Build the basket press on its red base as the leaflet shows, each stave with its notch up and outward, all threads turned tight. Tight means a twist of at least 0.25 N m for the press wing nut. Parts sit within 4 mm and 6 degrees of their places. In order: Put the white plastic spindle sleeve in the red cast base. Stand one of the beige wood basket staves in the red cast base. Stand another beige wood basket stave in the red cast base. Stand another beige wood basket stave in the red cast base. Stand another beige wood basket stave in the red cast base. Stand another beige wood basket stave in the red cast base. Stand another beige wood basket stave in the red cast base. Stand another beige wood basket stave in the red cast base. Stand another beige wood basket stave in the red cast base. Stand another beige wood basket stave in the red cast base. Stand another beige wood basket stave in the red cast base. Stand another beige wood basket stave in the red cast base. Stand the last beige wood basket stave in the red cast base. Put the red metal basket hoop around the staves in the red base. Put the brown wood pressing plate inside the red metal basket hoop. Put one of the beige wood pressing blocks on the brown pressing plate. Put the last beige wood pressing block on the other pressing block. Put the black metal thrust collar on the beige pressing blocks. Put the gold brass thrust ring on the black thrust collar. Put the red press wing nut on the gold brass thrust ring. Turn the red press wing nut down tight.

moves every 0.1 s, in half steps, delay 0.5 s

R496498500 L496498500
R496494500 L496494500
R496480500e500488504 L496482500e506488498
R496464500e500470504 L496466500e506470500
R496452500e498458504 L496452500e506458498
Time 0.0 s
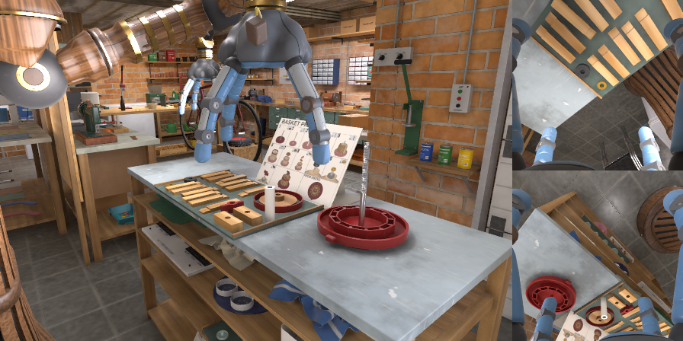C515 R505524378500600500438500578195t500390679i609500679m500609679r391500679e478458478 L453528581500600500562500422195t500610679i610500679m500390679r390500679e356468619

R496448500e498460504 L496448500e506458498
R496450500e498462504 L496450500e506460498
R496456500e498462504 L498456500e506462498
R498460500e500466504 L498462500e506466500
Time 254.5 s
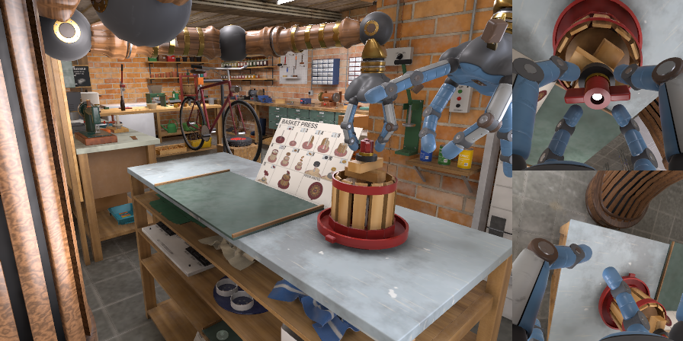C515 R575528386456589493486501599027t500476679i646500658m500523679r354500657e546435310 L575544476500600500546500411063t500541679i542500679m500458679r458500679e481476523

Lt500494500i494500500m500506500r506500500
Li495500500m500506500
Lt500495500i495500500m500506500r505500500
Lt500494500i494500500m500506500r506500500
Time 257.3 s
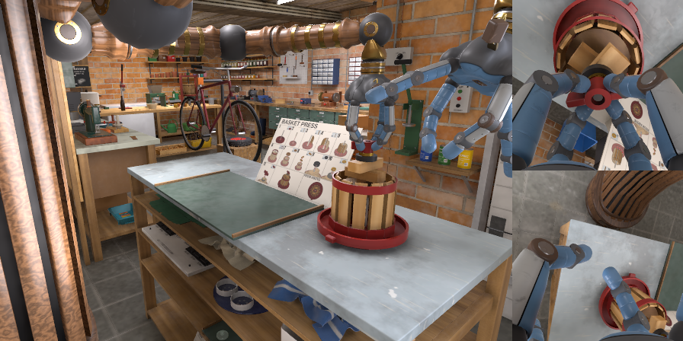C515 R576528385455589493486500599027t500476679i646500658m500523679r354500657e546435310 L575544475500600500410500457027t500524679i522498677m495477678r476502679e481475524

Lt500489494i488504494m504516492r516496491
L494496504500498500500t500496498i496501498m503506497r506499497
L494496504500496500500t500501500i501500500m500499500r499500500
Lt500501500i501500500m500499500r499500500
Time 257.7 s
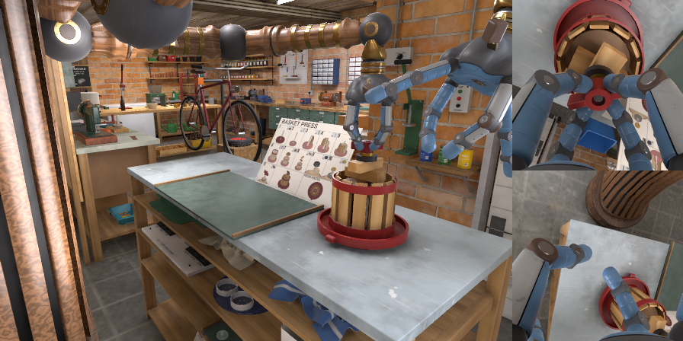C515 R576528385455589493486501599027t500476679i646500658m500523679r354500657e546435310 L575544475500600499408500461027t500523679i522499677m495477678r476502679e481475524

L494494504502498500500t500502500i502500500m500499500r498500500
L494484504t500503500i502500500m500498500r498500500
L494472504500500500500t500506500i506500500m501494500r495500500
L492456502t500512499i514501500m503487499r490499500
L490442498t500515499i515501501m504487500r488498500
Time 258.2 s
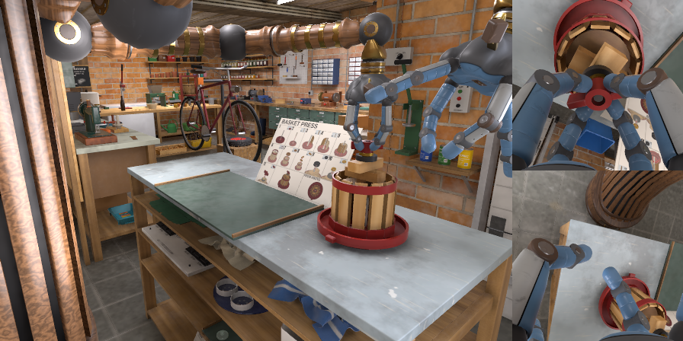C515 R576528385455589493486501599027t500476679i646500658m500523679r354500657e546435310 L575544475500600499409500459030t500525679i523499678m495475679r474502679e481475524

L480438486t500510499i511501501r491498500
L466440472t500503500i505500501
L452444462t500498500m501499500
L446446458e494484506
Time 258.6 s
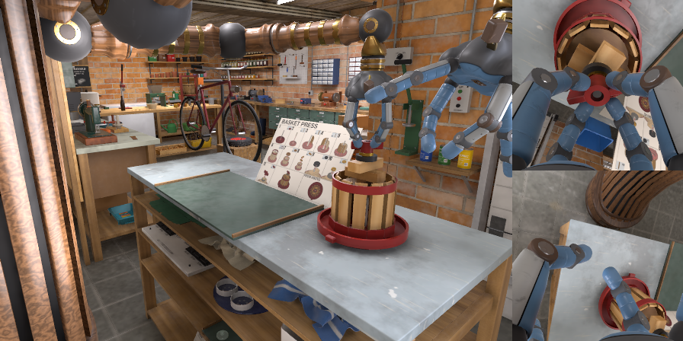C515 R575528386455589493486501599027t500476679i646500658m500523679r354500657e546435310 L574539476500600500409500458043t500532679i529499678m496470679r469502679e481472525

L454456466
L466470476
L482484486
L492496496
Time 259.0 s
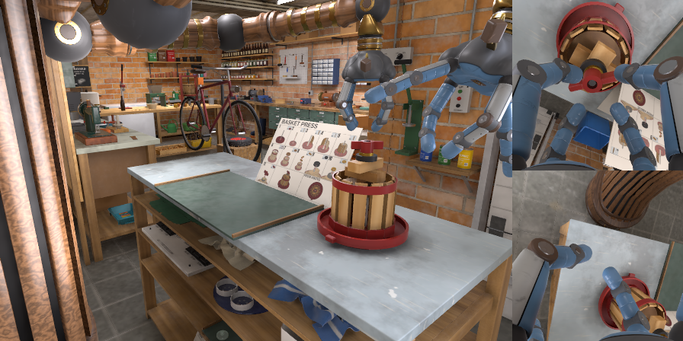C515 R575528386455589493486500599027t500476679i646500658m500523679r354500657e546435310 L570527472501600500409501458062t500541679i540500679m499460679r461500679e479465526

hold
hold
hold
hold
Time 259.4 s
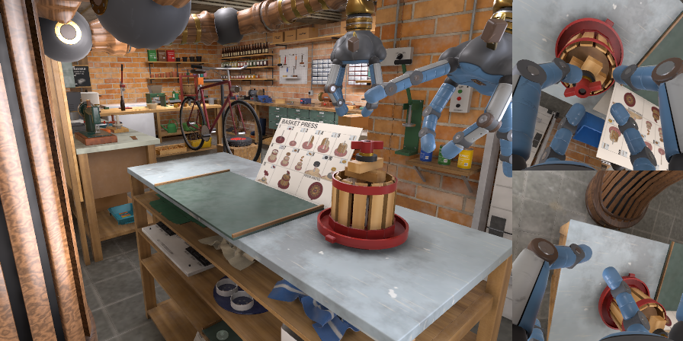C515 R575528385456589493486500599027t500476679i646500658m500523679r354500657e546436310 L561519465501600500409501459060t500540679i540500679m500460679r461500679e478462528

hold
hold
hold
hold
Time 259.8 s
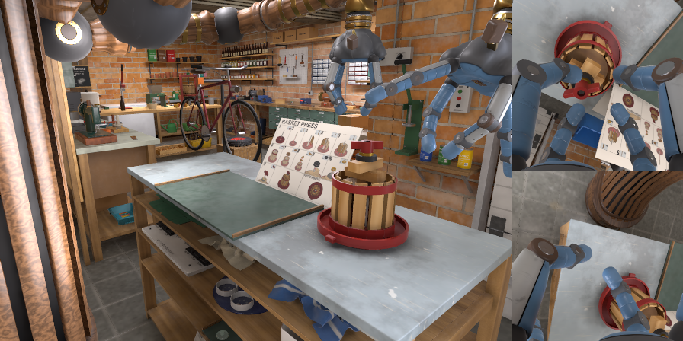C515 R576528386455589493486501599027t500476679i646500658m500523679r354500657e546435310 L561519465500600500409500458060t500540679i540500679m500460679r461500679e478463528

hold
hold
hold
hold
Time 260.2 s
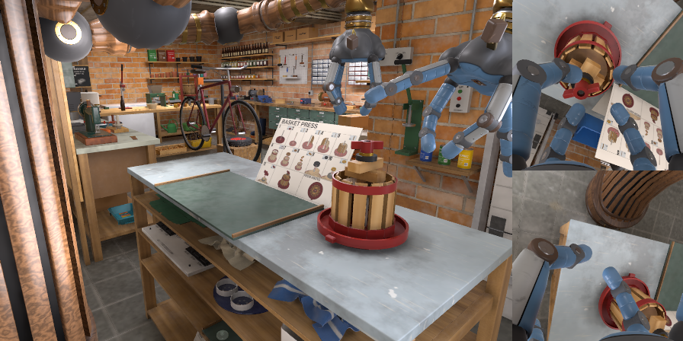C515 R575528385456589493486501599027t500476679i646500658m500523679r354500657e546435310 L561519465500600500409500458060t500540679i540500679m500460679r461500679e478463528

hold
hold
hold
hold
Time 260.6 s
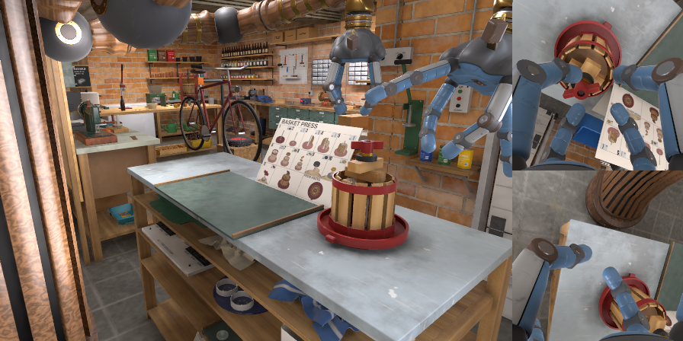C515 R575528385455589493486501599027t500476679i646500658m500523679r354500657e546435310 L561519465500600500409500458060t500540679i540500679m500460679r461500679e478463528

done
